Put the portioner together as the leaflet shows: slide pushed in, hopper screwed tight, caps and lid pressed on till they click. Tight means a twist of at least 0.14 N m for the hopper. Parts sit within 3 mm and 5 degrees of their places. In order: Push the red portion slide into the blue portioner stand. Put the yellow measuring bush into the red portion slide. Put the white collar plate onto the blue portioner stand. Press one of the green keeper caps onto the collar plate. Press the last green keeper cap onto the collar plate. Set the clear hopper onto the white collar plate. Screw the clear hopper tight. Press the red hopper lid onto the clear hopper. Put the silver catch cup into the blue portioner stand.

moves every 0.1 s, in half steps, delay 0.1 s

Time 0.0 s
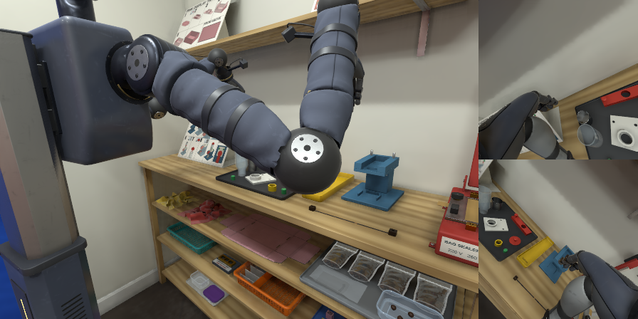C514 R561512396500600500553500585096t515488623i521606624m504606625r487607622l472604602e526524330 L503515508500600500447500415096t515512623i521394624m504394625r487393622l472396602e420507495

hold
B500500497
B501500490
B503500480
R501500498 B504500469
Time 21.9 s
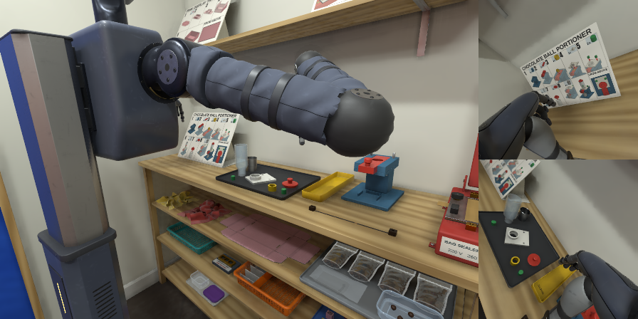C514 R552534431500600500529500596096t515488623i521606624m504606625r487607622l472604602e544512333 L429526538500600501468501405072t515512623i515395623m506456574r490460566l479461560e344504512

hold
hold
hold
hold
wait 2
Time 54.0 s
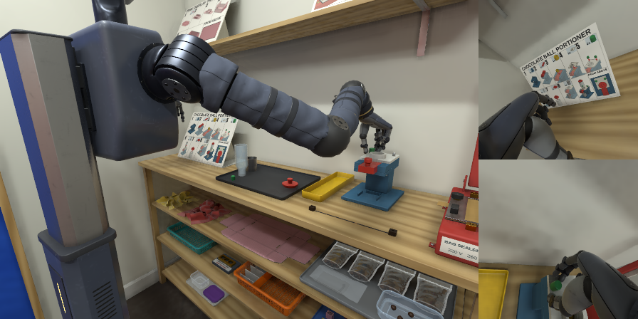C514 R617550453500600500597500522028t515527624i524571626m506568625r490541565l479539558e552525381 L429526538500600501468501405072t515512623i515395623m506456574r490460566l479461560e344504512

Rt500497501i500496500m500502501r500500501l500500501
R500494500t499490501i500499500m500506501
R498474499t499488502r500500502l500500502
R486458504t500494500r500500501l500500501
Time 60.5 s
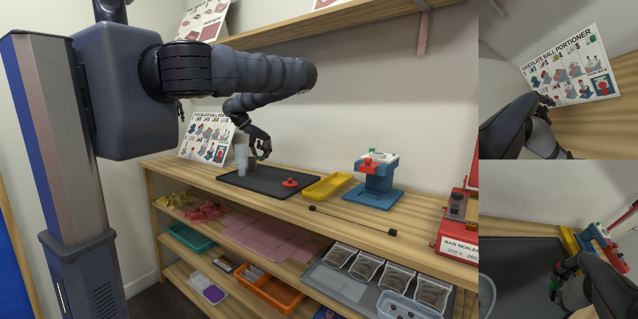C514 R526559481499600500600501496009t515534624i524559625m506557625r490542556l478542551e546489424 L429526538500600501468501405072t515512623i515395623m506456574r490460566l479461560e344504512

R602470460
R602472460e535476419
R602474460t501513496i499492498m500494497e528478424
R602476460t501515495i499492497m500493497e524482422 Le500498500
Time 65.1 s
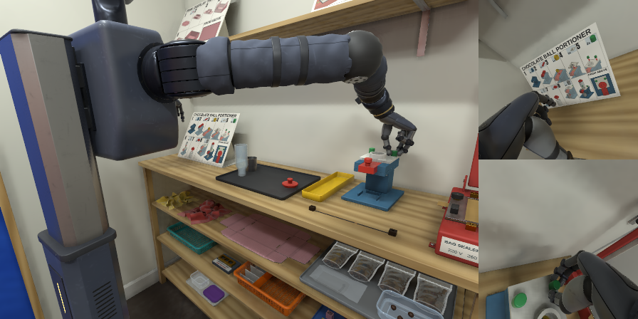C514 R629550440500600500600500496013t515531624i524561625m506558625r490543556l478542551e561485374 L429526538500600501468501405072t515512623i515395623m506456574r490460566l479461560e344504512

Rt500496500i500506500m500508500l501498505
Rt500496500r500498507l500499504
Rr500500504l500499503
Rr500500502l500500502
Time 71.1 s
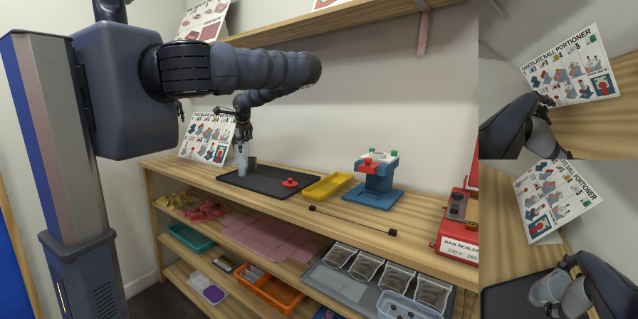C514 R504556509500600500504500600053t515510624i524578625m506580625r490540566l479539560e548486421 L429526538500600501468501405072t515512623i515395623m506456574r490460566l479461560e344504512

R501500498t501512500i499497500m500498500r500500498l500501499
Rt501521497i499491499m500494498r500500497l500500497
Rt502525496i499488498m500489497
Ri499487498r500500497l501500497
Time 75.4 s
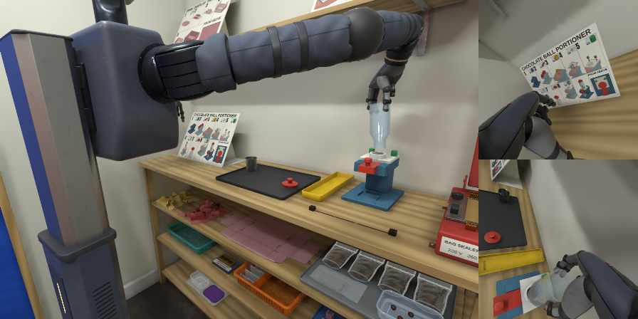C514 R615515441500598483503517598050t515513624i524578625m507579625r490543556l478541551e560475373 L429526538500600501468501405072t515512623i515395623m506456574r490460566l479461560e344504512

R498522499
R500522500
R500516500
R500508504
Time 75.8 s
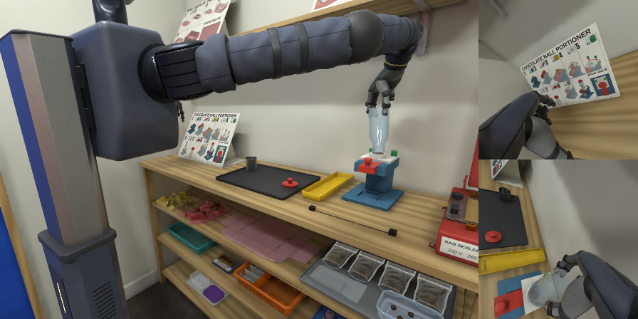C514 R614518441499598482503518598050t515513624i524578625m507579625r490543556l478541551e560477373 L429526538500600501468501405072t515512623i515395623m506456574r490460566l479461560e344504512

R499500511
R500500513
R500502512
R500502496510500499500t503524496m499489497
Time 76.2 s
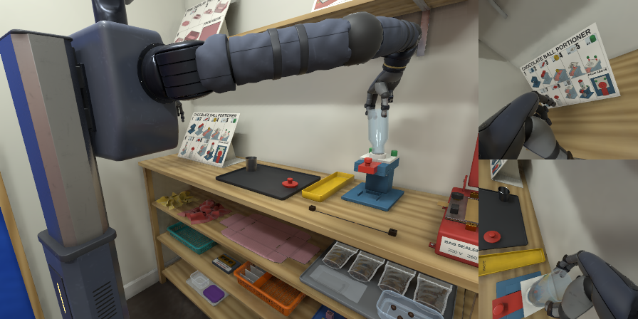C514 R614519443499598482503518598050t514513624i524578625m507579625r490543556l478541551e560477375 L429526538500600501468501405072t515512623i515395623m506456574r490460566l479461560e344504512

R498500478519500499500
R499502465523500499500
R500504466523500499500
R500504479
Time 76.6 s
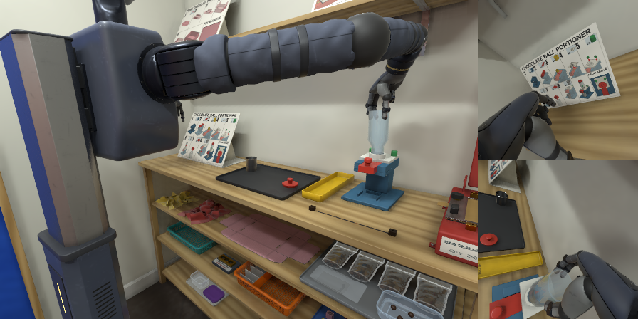C514 R614520441499600491503509600050t515513624i524578625m506578625r490543556l478541551e560480366 L429526538500600501468501405072t515512623i515395623m506456574r490460566l479461560e344504512

R498504492504500500500
R498502499
hold
hold
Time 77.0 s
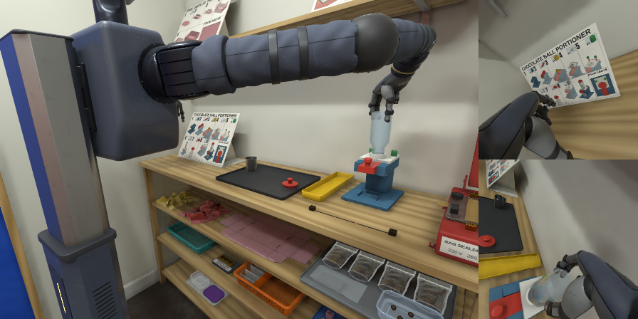C514 R614521438500600500504500600050t515513624i524578625m506578625r490543556l478541551e559481360 L429526538500600501468501405072t515512623i515395623m506456574r490460566l479461560e344504512

hold
hold
R498500499499524502500
R498502499499550502500t502522496i498488498m500490498
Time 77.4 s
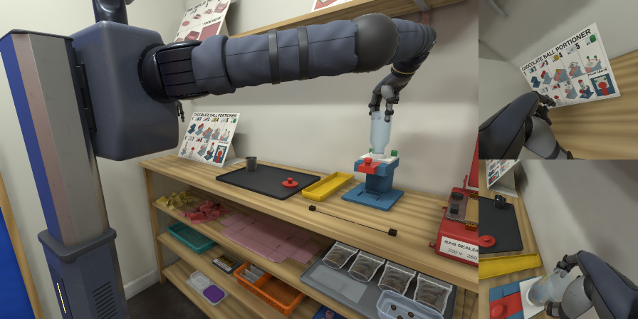C514 R614521438500600500504500600050t515513624i524578625m506579625r490543556l478541551e559481360 L429526538500600501468501405072t515512623i515395623m506456574r490460566l479461560e344504512

R499502497500570500500t502521497m500491498e488494455
R499502497500582500500t503520497i499489498
R498502499500588500500i499489499
R500502500498590499500t503519498
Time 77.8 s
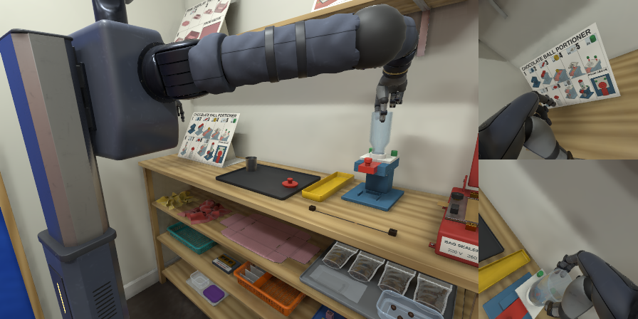C514 R614521438499600500549501587050t515514624i523578625m506579625r490543556l478541551e557481353 L429526538500600501468501405072t515512623i515395623m506456574r490460566l479461560e344504512

R500502500498592499500t502518498
R498502499500596500500e509484534
R500502500500598500500
R500502500497598501500
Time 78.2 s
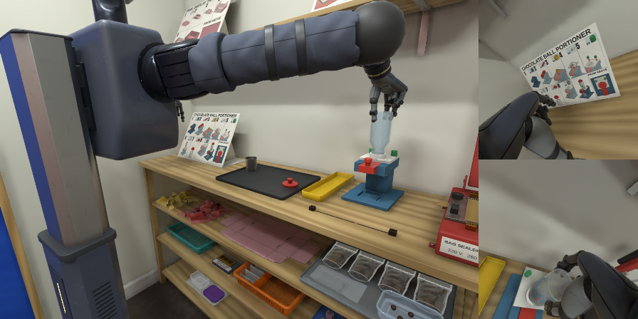C514 R614521438499600501593500536050t515514624i524579625m506579625r490543556l478541551e558479355 L429526538500600501468501405072t515512623i515395623m506456574r490460566l479461560e344504512

R500502500497598501500e511478581
R500502500497598501500
R498502499498588499500
R498502499500572500500
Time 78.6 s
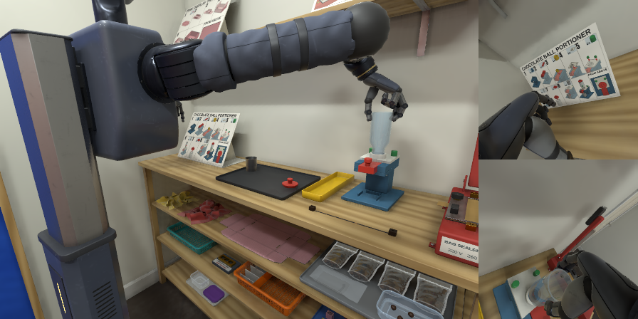C514 R615521438500600501594501466050t515513624i524578625m506579625r490543556l478541551e560475371 L429526538500600501468501405072t515512623i515395623m506456574r490460566l479461560e344504512

R498502499499548502500e497490551
hold
hold
hold
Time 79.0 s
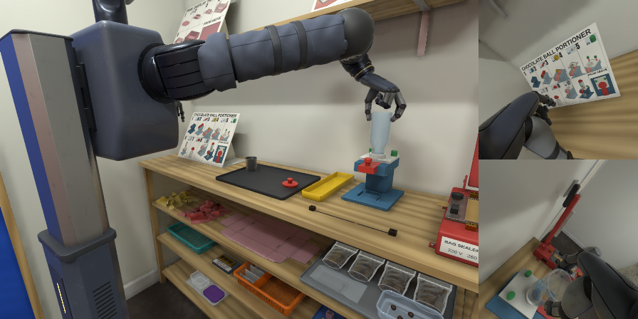C514 R615521438500600501575501434050t516513624i524578625m506579625r490543556l478541551e560473381 L429526538500600501468501405072t515512623i515395623m506456574r490460566l479461560e344504512

R500502500500500500500
Rt500512499i499493499m500495499
R500502500500496500500t500503500i500498500m500499500
R500502500500494500500t500499500i500501500m500501500
Rt500498500i500502500m500502500
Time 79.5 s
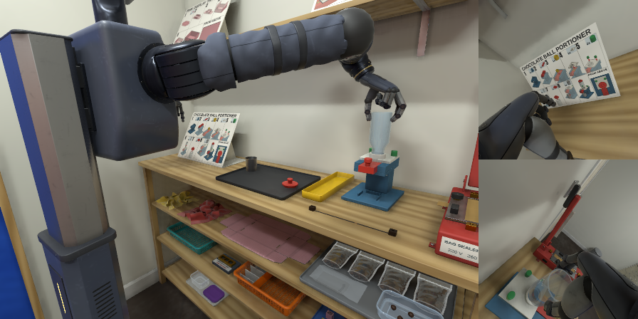C514 R615521438500600501577500436052t516512625i524579625m506579625r490543556l478541551e560473381 L429526538500600501468501405072t515512623i515395623m506456574r490460566l479461560e344504512

R500502500500498500500t500497500i500503500m500504500
Rt500495500i500506500m500505500r500500501l500500501
R500500500500492500500t499491500i500510500m500509500r500498504
R500500500500472500500t499493500r500499504l500498505
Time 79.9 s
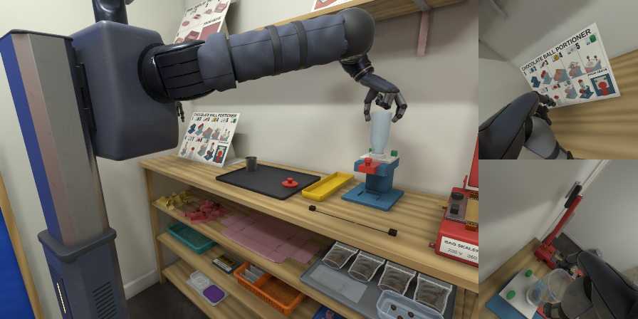C514 R615521438500600501578500437061t516508625i524584626m506584625r490543556l478541552e560473380 L429526538500600501468501405072t515512623i515395623m506456574r490460566l479461560e344504512

R499498497500448500500r500498507l500499503
R499498497500424500500r500499505l501497504
R501498498502410501500r500500504l501498503
R500498500502406501500r500500502
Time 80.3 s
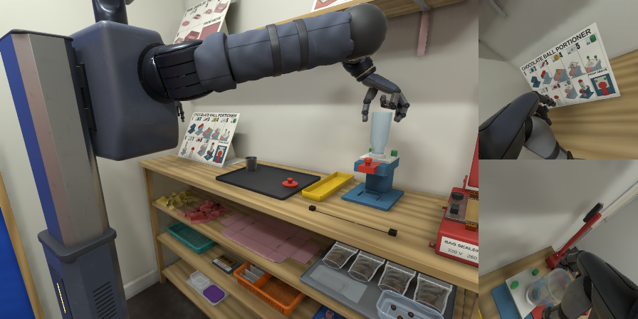C514 R614521438499600500597500477073t515502625i524591625m506590625r490540563l479539556e560475370 L429526538500600501468501405072t515512623i515395623m506456574r490460566l479461560e344504512

R500500500500406500500r500500502e487514427
R500500500500404500500l500501501
R500498500502406501500
R500500500503410499500l500501501
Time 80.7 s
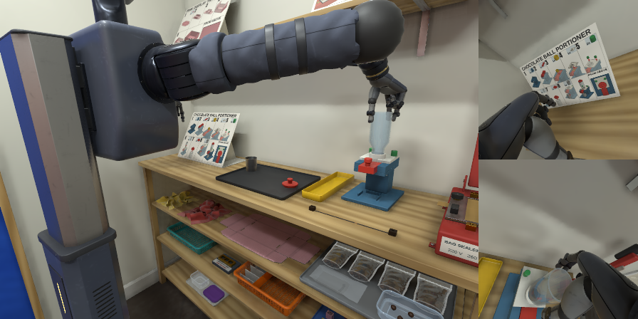C514 R614521438499600499589502546073t515502625i524591625m506590625r490540565l479538558e558478355 L429526538500600501468501405072t515512623i515395623m506456574r490460566l479461560e344504512

R500500500503412499500l500500501
R503500499502412501500
R502498501502414501500t500501500i500498500m501497500
R501500503502424501500t500504500i500495500m501495500e508494536
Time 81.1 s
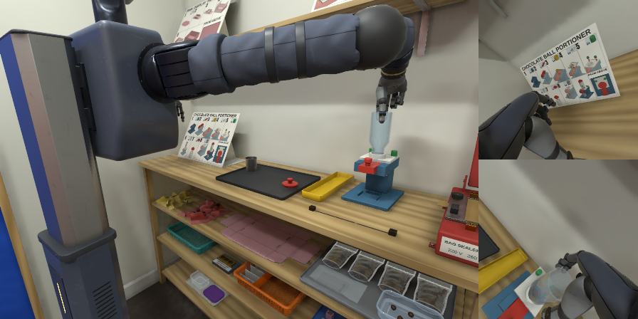C514 R614521437499600499549501587073t515502625i524591625m506590625r490540566l479539559e557481353 L429526538500600501468501405072t515512623i515395623m506456574r490460566l479461560e344504512

R499500502502436501500
R500496500501460498500t500504500i500495500m500495500
R500500500500484500500t500504500i500495500m500495500
Rt500504500i500495500m500495500
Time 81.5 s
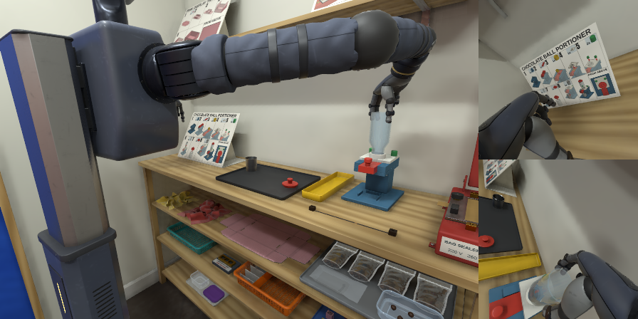C514 R615521438500600500504500600063t515506625i524585625m507584625r490540566l478539559e559480360 L429526538500600501468501405072t515512623i515395623m506456574r490460566l479461560e344504512

R499500497500502500500t500504500i500495500m500495500
R499500497500520500500t500504500i500495500m500495500
R501500498498544499500t500504500i500495500m499500500
R501500498498566499500t500504500i500501500m500501500
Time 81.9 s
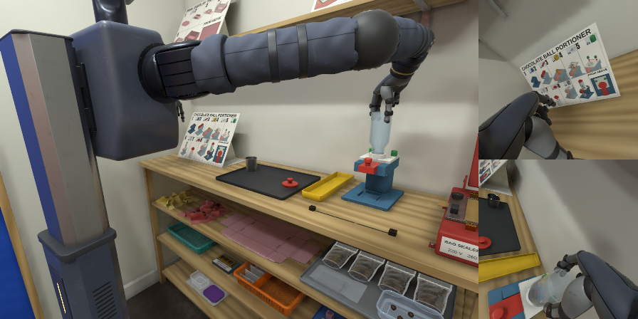C514 R614521438499600500514501599054t515511625i524580626m507580625r490540566l478539559e559481359 L429526538500600501468501405072t515512623i515395623m506456574r490460566l479461560e344504512

R499502497500580500500t500502500i500499500m500499500
R499500497500586500500t501508499i499495499m500495499r500500499l500501499
R500500500500588500500t501514499i499490499m500490499r500500497l501500497
R500502500500590500500t501516498i499490499m499490498l501501497
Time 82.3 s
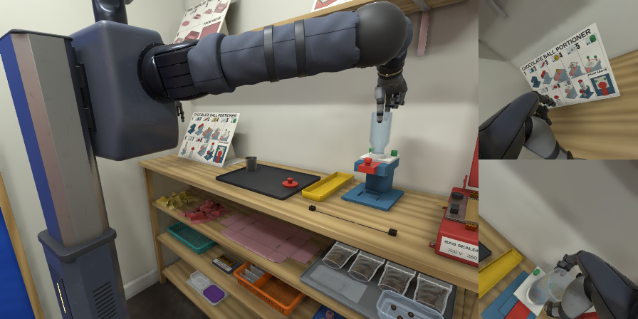C514 R614521437499600499567501574052t515513624i524580625m507581625r490540565l478539559e557480352 L429526538500600501468501405072t515512623i515395623m506456574r490460566l479461560e344504512

R499500502500594500500t501517498i499489499m500489498r500500497e504482525
R500500500500598500500r500500497l501501498
R500500500500598500500m500490498l500500498
R500502500500598500500r500500497l500500498
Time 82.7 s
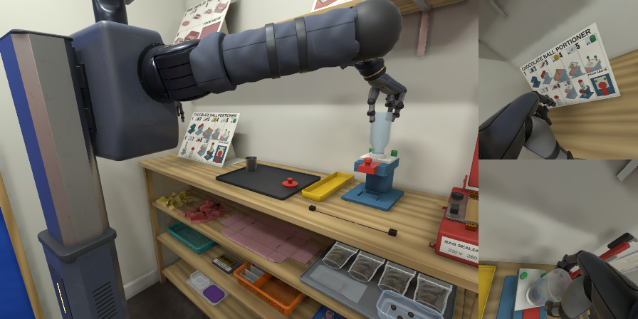C514 R615521438499600501599501513050t515513624i524579625m507579625r490540561l479540555e558477357 L429526538500600501468501405072t515512623i515395623m506456574r490460566l479461560e344504512

R500500500497598501500e506476585
R497500501497590501500t502518497r500501497l500501498
R499500502498576499500
R500500500500552500500
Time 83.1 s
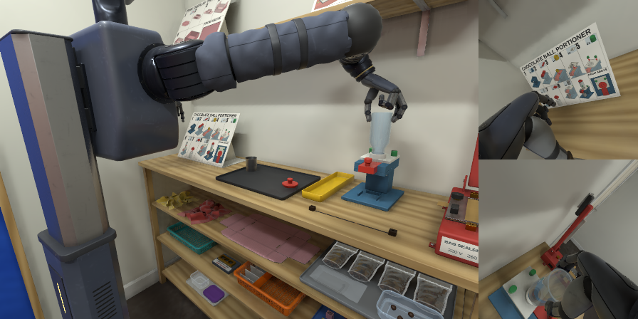C514 R615521438500600501585501447050t515513624i524579625m506579625r490541559l479540553e560473374 L429526538500600501468501405072t515512623i515395623m506456574r490460566l479461560e344504512

R498500499499524502500r499501498l500501498
hold
R498500499500500500500
hold
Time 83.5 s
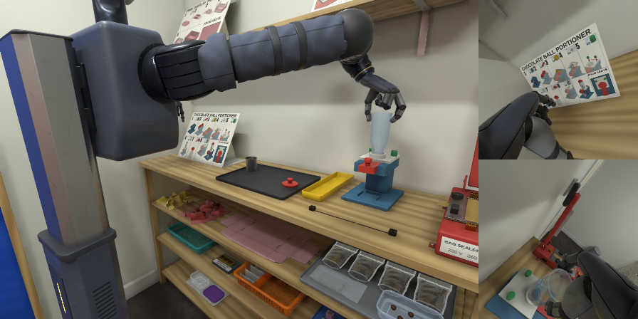C514 R615522438500600501575501434050t515513624i524579625m506579625r490542556l478541551e560473381 L429526538500600501468501405072t515512623i515395623m506456574r490460566l479461560e344504512

Rr500501499
Rt501516498i499491499m500492498
R500500500500498500500t500507500i499496500m500496500
R500500500500494500500t500499500i500501500m500501500r500499500
R500500500500494500500t500498500i500502500m500502500
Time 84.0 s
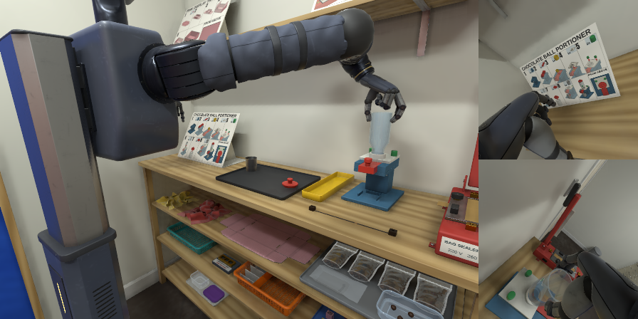C514 R615522438500600501575501434051t515513624i524579626m506579625r490543556l478542551e560473381 L429526538500600501468501405072t515512623i515395623m506456574r490460566l479461560e344504512

Rt500497500i500503500m500503500
Rt500497500i500504500m500504500
Rt500492500i500509500m500509500r500499502l500500502
R498500499500482500500i500509500m500509500r500499506l500499503
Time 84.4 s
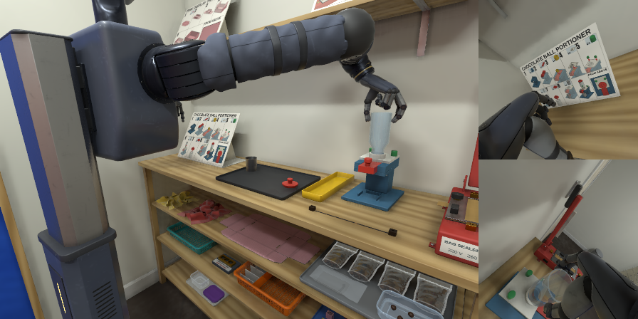C514 R615522438500600501577501436057t515510624i524582626m506582625r490541556l478542551e560473380 L429526538500600501468501405072t515512623i515395623m506456574r490460566l479461560e344504512

R498500499500458500500r500499505l501498506
R501498498500436500500l500499504
R501498498500418500500r500501504e496508423
R499500497500408500500r500500504l500500502
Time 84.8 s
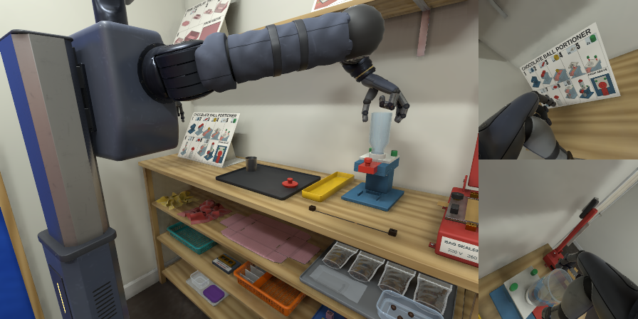C514 R615522438499600500595501468073t515503624i524591626m506591625r490540561l478540556e560475373 L429526538500600501468501405072t515512623i515395623m506456574r490460566l479461560e344504512

R498500499502404501500r500500504
R500500500502404501500
R500500500503404499500l500500501e489512449
R500500500503408499500l500500501
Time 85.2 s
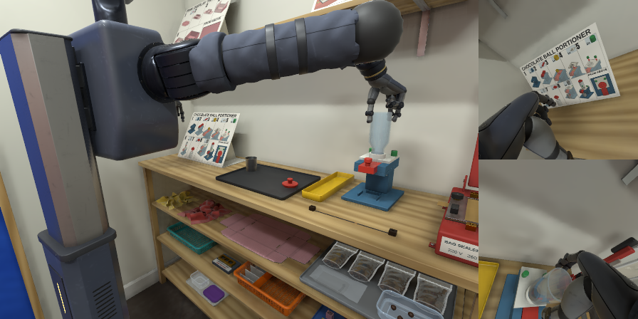C514 R614522438499600499593501538073t515503624i524591626m506591625r490540566l478540558e558478357 L429526538500600501468501405072t515512623i515395623m506456574r490460566l479461560e344504512

R500498500502412501500
R503498499500412500500
R502500501502412501500
R502500501502418501500t500505500i500496500m500495500l501499501
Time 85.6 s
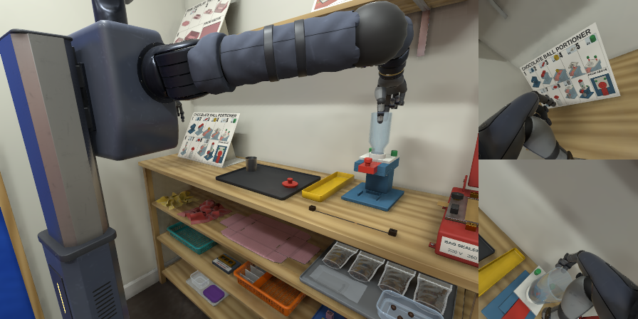C514 R614521437499600499549501587073t515502624i524591626m506591625r490540566l478540559e557480352 L429526538500600501468501405072t515512623i515395623m506456574r490460566l479461560e344504512

R502500501503430499500
R499498502503446499500t500505500i500496500m500495500
R497498501500472500500t500505500i500496500m500495500
R498500499t500504500i500496500m500495500
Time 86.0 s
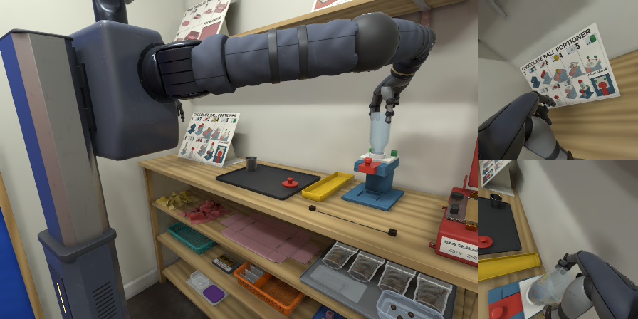C514 R615521438499600500505500600064t515507624i524587626m506586625r490540566l479539560e559481360 L429526538500600501468501405072t515512623i515395623m506456574r490460566l479461560e344504512

Rt500504500i500496500m500495500
R501500498500510500500t500504500i500496500m500495500
R501500498500532500500t500504500i500495500m500495500e496494475
R501500498500554500500t500504500i500495500m500501500
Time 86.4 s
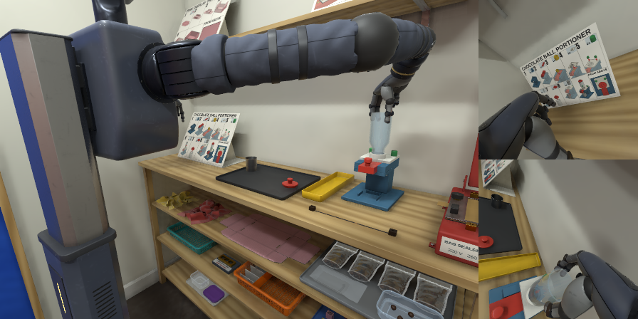C514 R615522438499600499510501600054t515512624i524582626m506581626r490540566l479539560e559481360 L429526538500600501468501405072t515512623i515395623m506456574r490460566l479461560e344504512

R499500497500572500500t500499500i500495500m500501500
R498500499500580500500t500503500i499499500m500497499
R500500500500586500500t501509499i499495499m500492498r500500498l500501498
R500502500500588500500t501516498i499492499m500490498r500500497l501500497e498486499
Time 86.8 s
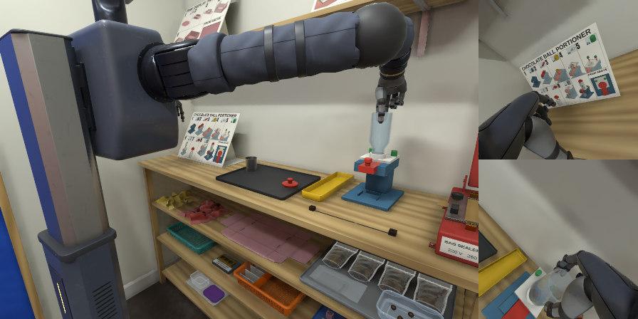C514 R614522438499600500559501580053t515512624i524580626m507581625r490540566l479539560e557480353 L429526538500600501468501405072t515512623i515395623m506456574r490460566l479461560e344504512

R500500500500592500500t501517498i499491499m499490498
R500500500500596500500t501518498i499490499m499490498r500500497l501500497
R500500500500598500500m499489498r500500497
R500500500498598499500l500500498e510476569
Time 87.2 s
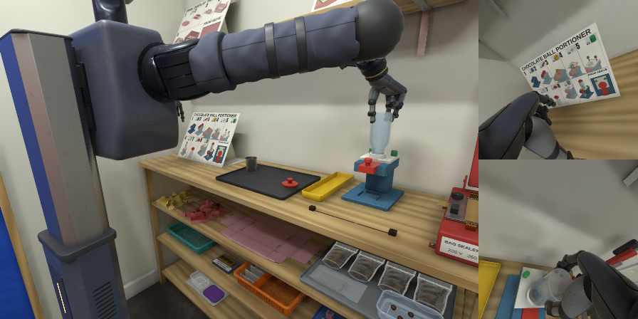C514 R614522438499600501597501524050t515514624i524579625m506580625r490540562l479539556e558478356 L429526538500600501468501405072t515512623i515395623m506456574r490460566l479461560e344504512

R501500498498596499500t500517497r500500497l500500498
R501500498500596500500
R498500499500584500500m500490498r500501497l500501498
R498500499500566500500
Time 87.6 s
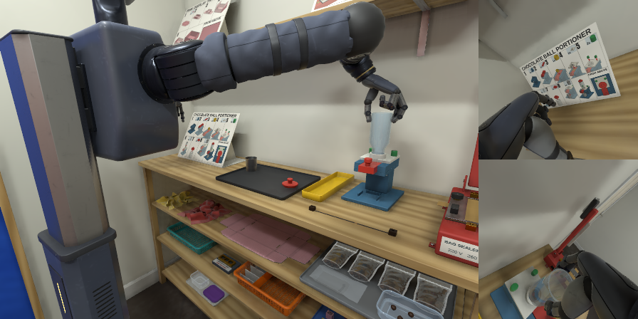C514 R615522438500600501589501454050t515513624i524579625m506579625r490540559l479539554e560474372 L429526538500600501468501405072t515512623i515395623m506456574r490460566l479461560e344504512

R498500499499540502500
R498500499499516502500i499492499m500491498r499501498l500501499
hold
hold
